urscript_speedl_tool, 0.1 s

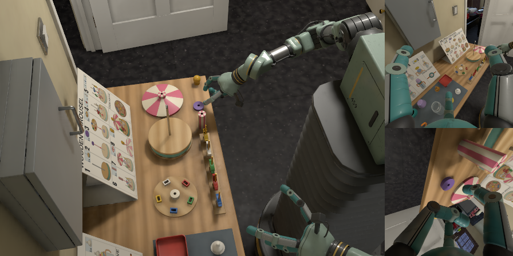R 45 1341 1066, -65 76 1, -76 -65 2, 55, tips 0 28 103, 34 19 147, -34 20 147. L 162 955 391, -78 25 58, 49 -34 80, 142, tips 0 82 147, 71 -41 147, -71 -41 147. Base. Camera 1406, -2 82 57, 100 2 0

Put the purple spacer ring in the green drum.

speedl(in_tool([-0.003, -0.048, 0.147, 0.00, 0.00, 0.00]), a=5) # right
rq_move(155) # right
set_thumb([0.000, 0.000, 0.000]) # right
set_index([0.000, 0.000, 0.000]) # right
set_middle([0.000, 0.000, 0.000]) # right
speedl(in_tool([0.000, 0.000, 0.000, 0.00, 0.00, 0.00]), a=5) # left
rq_move(0) # left
set_thumb([0.000, 0.000, 0.000]) # left
set_index([0.000, 0.000, 0.000]) # left
set_middle([0.000, 0.000, 0.000]) # left
set_base([0.000, 0.000, 0.00])
